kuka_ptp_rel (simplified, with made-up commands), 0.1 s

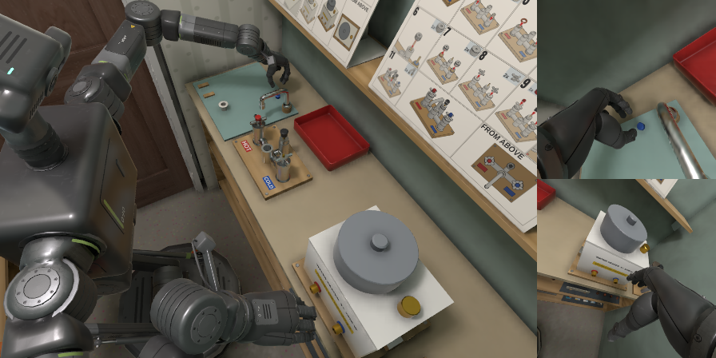R joints 88 82 -59 138 -102 86 -125, 362 -292 237, 0 0 -100, 100 0 0, 96, tips 15 -12 123, 21 106 124, 4 106 125, -13 107 122, -28 104 102. L joints 105 75 -114 87 66 -50 49, 526 527 87, -1 0 -100, -91 -42 1, 28, tips 15 -25 124, 23 -68 126, 6 -69 125, -10 -40 66, -22 -39 59. Torso joints 258. Base. Camera 347 -406 834, 8 56 -82, 99 -17 -2

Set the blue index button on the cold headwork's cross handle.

L: PTP_REL {A1 -0.96, A2 -0.29, A3 -0.14, A4 -0.57, A5 -0.30, A6 1.07, A7 0.38}
L: GRIP(28.8)
